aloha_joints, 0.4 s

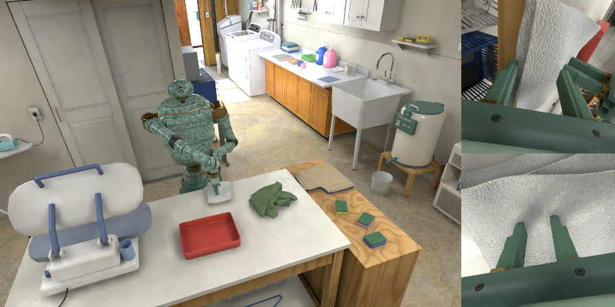R joints 87 -23 -111 22 -103 89 -72, 553 85 31, 0 2 -100, -100 0 0, 30. L joints -5 18 -32 126 -5 -63 147, 432 122 14, 86 -15 -49, 50 1 87, 50. Torso joints 342. Base. Camera 2007 -99 1162, -84 17 -51, 25 97 -8
[-0.082, 0.316, -0.559, 2.206, -0.080, -1.096, 2.563, 0.46, 1.521, -0.394, -1.932, 0.387, -1.791, 1.549, -1.252, 0.28, 0.342, 0.000, 0.000, 0.000]

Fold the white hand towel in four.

[-0.058, 0.325, -0.566, 2.183, -0.076, -1.090, 2.579, 0.46, 1.519, -0.396, -1.932, 0.382, -1.790, 1.548, -1.255, 0.28, 0.342, 0.000, 0.000, 0.000]
